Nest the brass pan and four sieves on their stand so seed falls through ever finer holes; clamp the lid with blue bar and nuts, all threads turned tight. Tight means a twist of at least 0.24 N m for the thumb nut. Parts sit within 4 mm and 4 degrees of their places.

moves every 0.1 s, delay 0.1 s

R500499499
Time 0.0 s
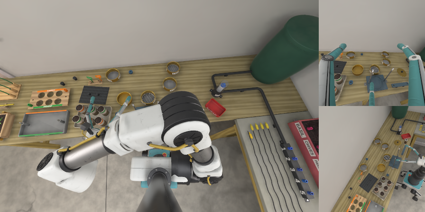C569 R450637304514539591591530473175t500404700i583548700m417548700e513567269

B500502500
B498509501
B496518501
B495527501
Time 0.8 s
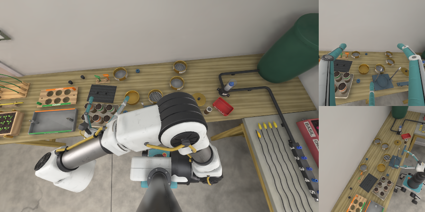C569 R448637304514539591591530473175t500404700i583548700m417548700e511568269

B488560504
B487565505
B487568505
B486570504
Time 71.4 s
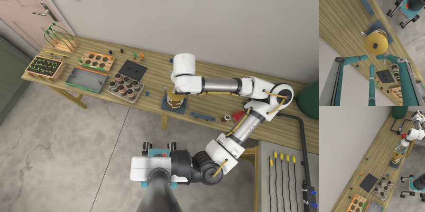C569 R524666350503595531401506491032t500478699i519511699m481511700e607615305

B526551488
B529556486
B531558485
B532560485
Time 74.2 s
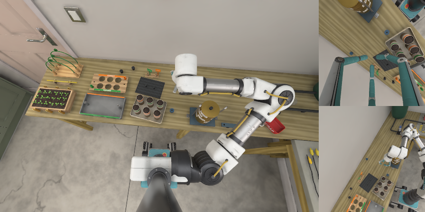C570 R529665349504595531401507491032t500478699i519511699m481511700e611615306

B510484454
B506491471
hold
hold
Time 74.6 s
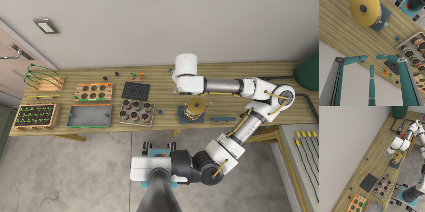C570 R526666349503595531401506491032t500478699i519511699m481511700e608616305

hold
hold
hold
hold
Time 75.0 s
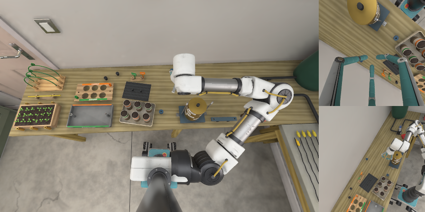C570 R526665349504595531401507491032t500478699i519511699m481511700e610615306

hold
hold
hold
hold
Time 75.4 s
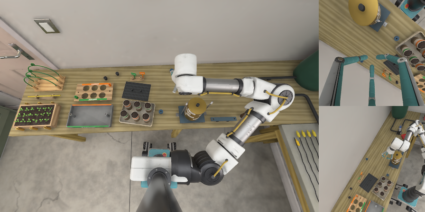C570 R527666349504595531401507491032t500478699i519511699m481511700e610615305

R513498494499495499500t500497500i502501500m498501499
R529498488498490497500t500492500i507504500m493504499
R548497483498485496500t500489500i510505500m490505500
R558497480498482496500
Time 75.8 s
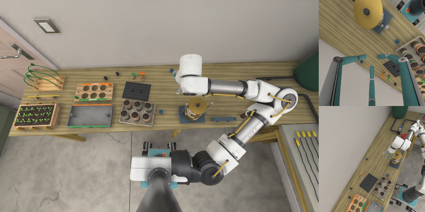C570 R533665347503595530402508484043t500472699i524514699m477514699e614617302

R564497480498480496500
R566497480498479495500i501501500e545526443
R565497480498478495500
R565497480498478495500
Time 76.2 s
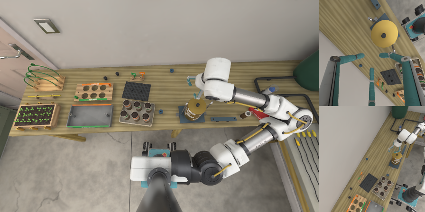C570 R555665341501596528409512461055t500466699i529517699m471516700e630625286

R565498480497478495500
R565499480497478495500
R564504480497478494500
R563509479497478494500
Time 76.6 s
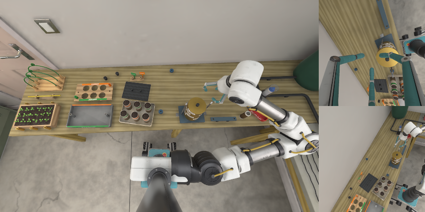C570 R577665334498597525423515438055t500466699i529517699m471517700e640635266

R560518479497479495500
R557526479496479495500
R551536480496479495500
R545544481495478495500
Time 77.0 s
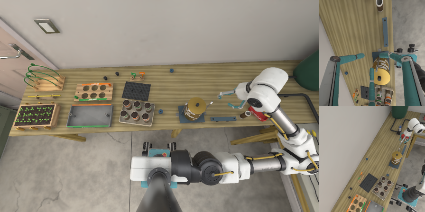C569 R598672327497598521442516420055t500466699i529517699m471517700e644644248

R537551482495478495500
R530557483494478495500
R523560484494479495500
R517563485493479496500
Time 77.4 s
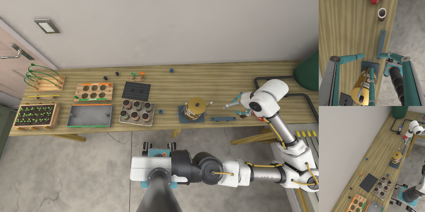C569 R611690321498599513466512407055t500466699i529517699m471517700e644650233

R511564486493479497500
R507564486493479497500
R503556488494482497500
R500546490495485498500
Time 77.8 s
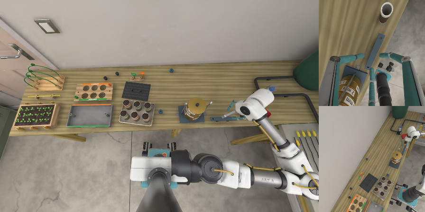C569 R616713315499600504491504401055t500466699i529517699m471517700e644651226

R499528494497491499500
hold
hold
R499499499
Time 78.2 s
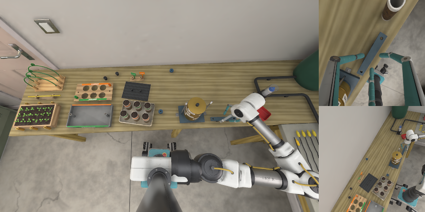C569 R616723313500600500501500400055t500466699i529517699m471517700e644651225

hold
R499500499
R499506499
R499514499
R499519499500499500500
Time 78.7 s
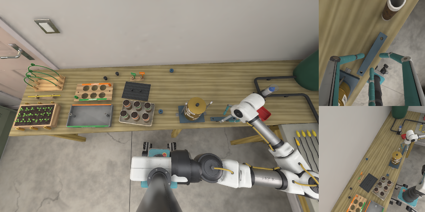C569 R616724313500600500501500400055t500466699i529517699m471517700e644651225

R499518499
R499512500
hold
hold
